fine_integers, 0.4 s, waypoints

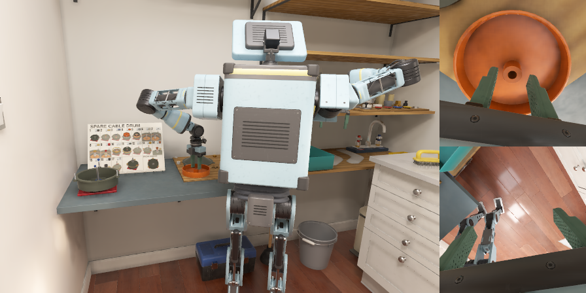R 326 -348 1117, 0 0 -100, 0 -100 0, 110. L 270 375 854, -1 0 -100, -53 -85 1, 42. Base. Camera -1169 5 1359, 95 16 -25, 17 -99 3
32578,-34836,111704,31410,-9,-13,11000,26991,37461,85351,30160,-8658,-132,4212,0,0,0

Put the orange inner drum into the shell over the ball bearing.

32588,-34845,111741,31409,-6,-9,11000,27117,37480,83208,30167,-8674,-85,4212,-18,5,1
